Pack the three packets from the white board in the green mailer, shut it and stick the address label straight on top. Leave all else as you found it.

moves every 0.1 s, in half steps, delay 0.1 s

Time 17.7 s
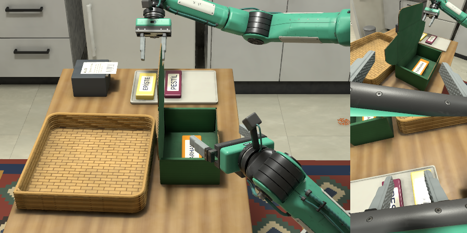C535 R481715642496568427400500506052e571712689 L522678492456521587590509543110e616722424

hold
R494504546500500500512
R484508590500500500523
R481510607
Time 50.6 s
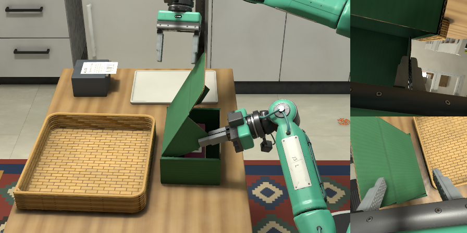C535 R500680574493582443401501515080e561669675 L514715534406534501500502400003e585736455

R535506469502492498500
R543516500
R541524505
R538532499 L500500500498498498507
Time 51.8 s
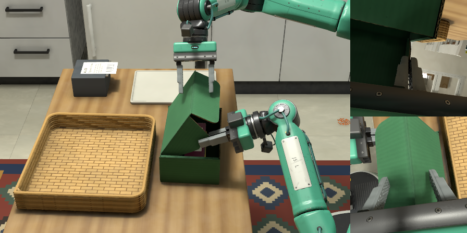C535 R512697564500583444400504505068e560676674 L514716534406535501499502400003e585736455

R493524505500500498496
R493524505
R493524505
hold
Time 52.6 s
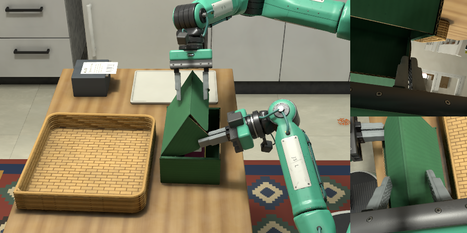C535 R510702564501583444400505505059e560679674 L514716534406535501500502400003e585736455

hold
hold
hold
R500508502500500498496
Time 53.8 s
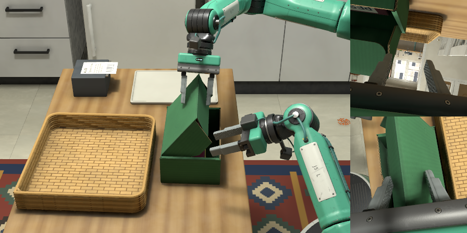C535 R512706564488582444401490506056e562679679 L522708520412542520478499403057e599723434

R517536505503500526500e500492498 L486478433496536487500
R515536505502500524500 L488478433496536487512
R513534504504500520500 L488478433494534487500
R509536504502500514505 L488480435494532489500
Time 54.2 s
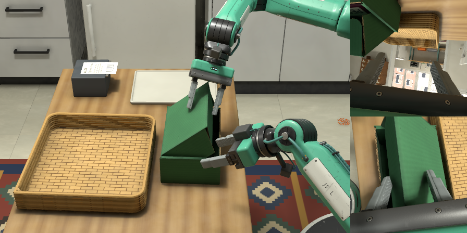C535 R516712564471579445405469506060e565679684 L519703505425552540452498412080e615708419

R505536505502502512500 L492484455497524492500
R505534505500502512521 L497494482499512496500
R511528504500500500500
R521516502499500484510
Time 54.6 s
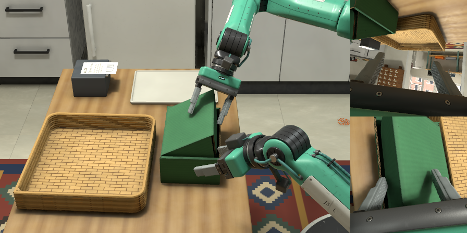C535 R518718564462575446409459506086e565681686 L518699494436557551437500422080e620703417

R523508502498500478500
R520506500498500476500
R518512501499500482500
R516522501
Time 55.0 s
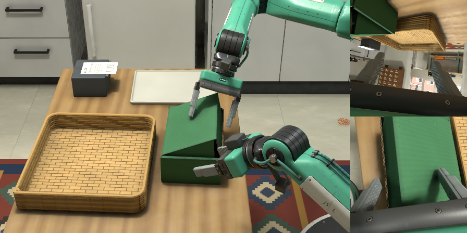C535 R521720564473579445404472506097e565682685 L518699494436557551438500422080e620703417

R514528501499500496500
R511530502
R507530503
R505528503
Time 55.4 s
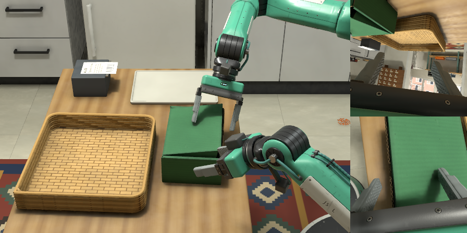C535 R523725564476580445403475506097e565685686 L518699494436557551438500422080e620703417

R505522503
R504518501
hold
R505516503
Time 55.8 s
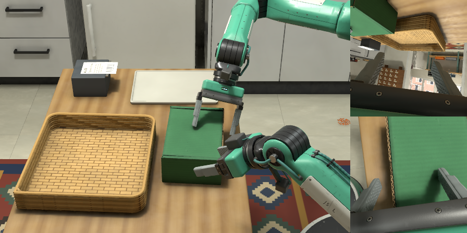C535 R524728564475580445404474506097e565687686 L518699494436557551438500422080e620703417

hold
hold
R505510503501500494497
R503478504e483476473 Le519498493
R501444506501500496490
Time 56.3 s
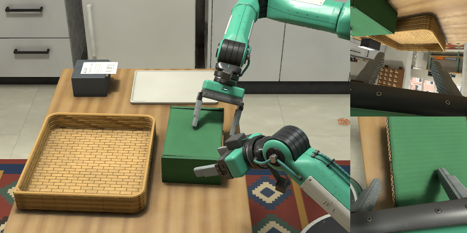C535 R524728564474579445404473506097e565687686 L518699494436557551438500422080e620703417

R486428525501500504500
R472438548500498510495
R458462569497496517500
R448490583498496521495
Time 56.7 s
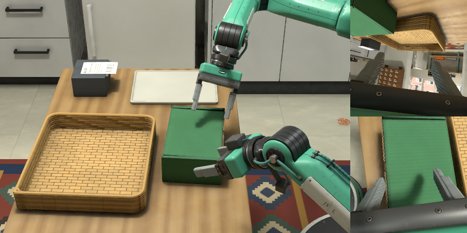C535 R520715568473579445405471505082e568680689 L518699494436557551438500422080e620703417

R445500587498496523500
R445500587498496523494e523510528
R445500587498496523500e523510526
R445500587498496523495e523512524 L503500504
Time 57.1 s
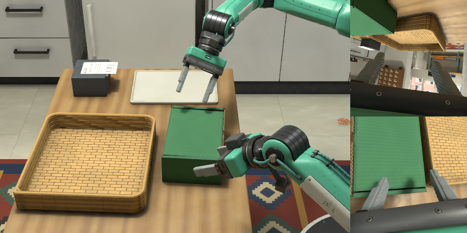C535 R508713587462572443411455503071e576684701 L518699494436557551438500422080e620703417

R447500587498496523500
R447500587498496525495
R445500587496496525500
R445504587496496523500
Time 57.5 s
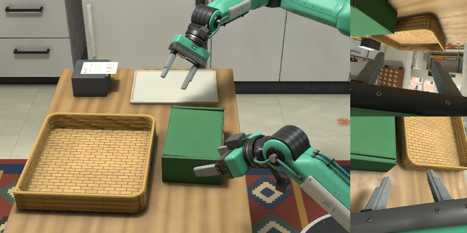C535 R495712606451564440420440501061e585688710 L518699494436557551438500422080e621703417

R445506587498496523500
R447510587498498525497
R448514585498498525500
R446516585498496523500
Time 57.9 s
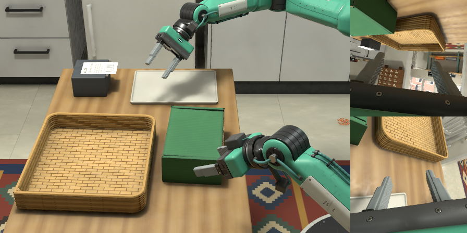C535 R482713624442553438432427501058e590695714 L518699494436557551438500422080e621703417

R446516585498496523500
R446518585498496525497
R448516585498496525500
R451516580498496521500
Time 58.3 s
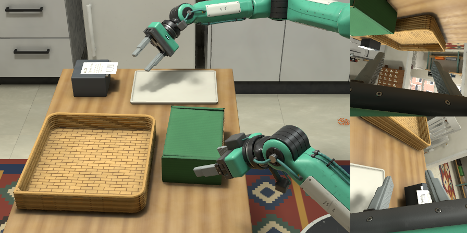C535 R469717643436541435446416500055e592704714 L518699494436557551438500422080e621703417

R470512550500498512500
R491506518501500506500
hold
hold
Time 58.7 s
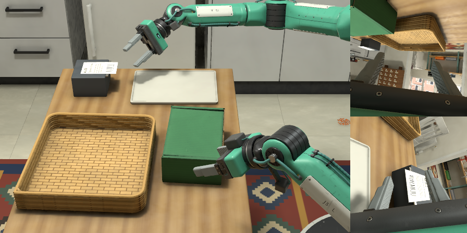C535 R462719654433534433455411500055e590710711 L518699494436557551438500422080e621703417

hold
hold
R478520504500500500490
R454538506500500500484
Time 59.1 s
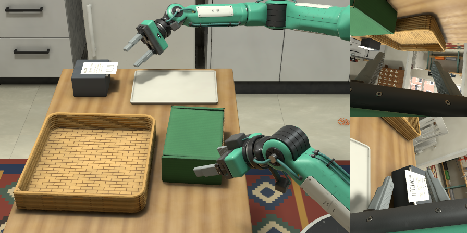C535 R462719654433534434455411500055e590710711 L518699494436557551438500422080e621703417

R448538505e447504453
R454524504500502500481
R464512504
R474506503500500500486
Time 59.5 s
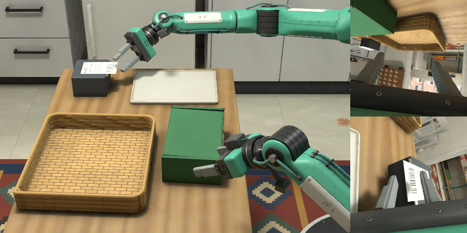C535 R451726654433534434455411501036e582713702 L518699494436557551438500422080e620703417

R485500505
R494496503500500500489
R500494502
R502492502
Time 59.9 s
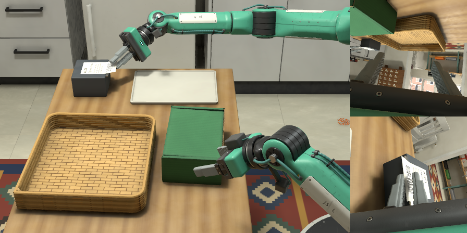C535 R448725654433534434454411500013e578712698 L518699494436557551438500422080e621703417

hold
hold
R500502502500500500487
hold
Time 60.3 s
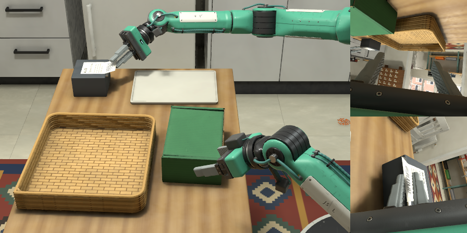C535 R448724654433534434454411500003e578712698 L518699494436557551438500422080e621703417

R500500502
R498490502
R496478503
R496466503
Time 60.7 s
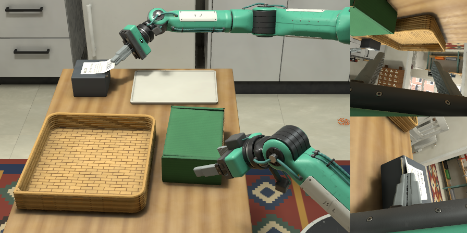C535 R448722654433534434454411501000e578711698 L518699494436557551438500422080e621703417

R498462502
R502452502
R504446501
R505444503
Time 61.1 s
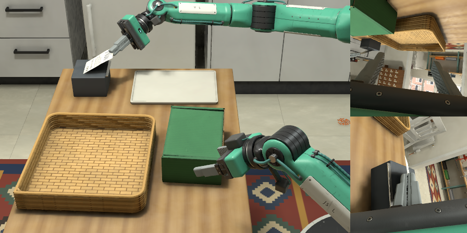C535 R448713654433534434454411500000e577707699 L518699494436557551438500422080e621703417

R505448503
R505468503
hold
hold
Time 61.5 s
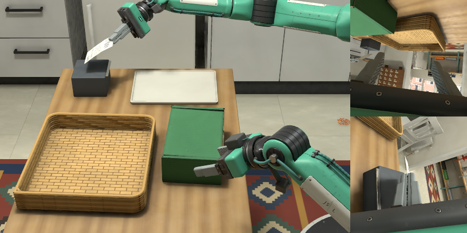C535 R448704654433534434454411500000e577702700 L518699494436557551438500422080e621703417

R500502502
hold
hold
R502500502
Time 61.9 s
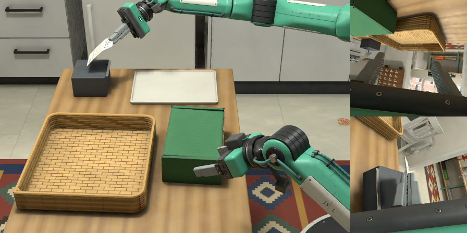C535 R448704654433534434454411500000e577702700 L518699494436557551438500422080e621703417

R502500500
hold
hold
hold
R527500467500502500500
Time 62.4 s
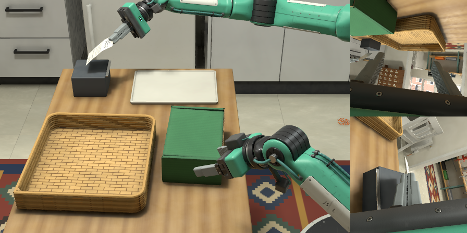C535 R448703654433534434455411500000e577702700 L518699494436557551438500422080e621703417

R553500432
R564500417500502500500
R563502420498502500500e523474524
R563502420498502500500e513466518
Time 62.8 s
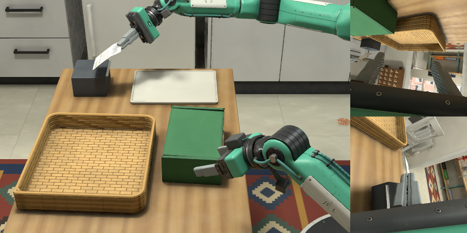C535 R457703642432534435455411501000e583702706 L518699494436557551438500422080e621703417

R561500420
R561502420500500500500
R561500422500502500500
R561500420500502500500
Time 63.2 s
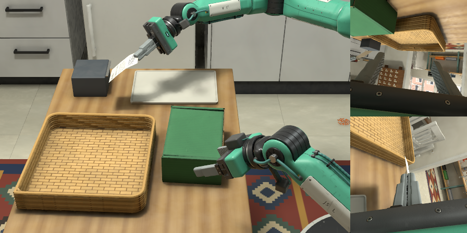C535 R471703623431534436455411502000e587695711 L518699494436557551438500422080e621703417

R561498420
R559498422500502500500
R559500420
R559500420498502500500
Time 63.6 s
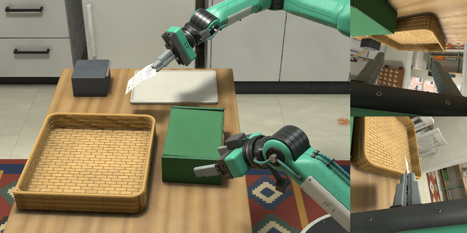C535 R485703605430534437455411502000e586692711 L518699494436557551438500422080e620703417

R559498420
R559498420498502500500
R561498420500502500500e444522439
R561498420500502500500e441516431
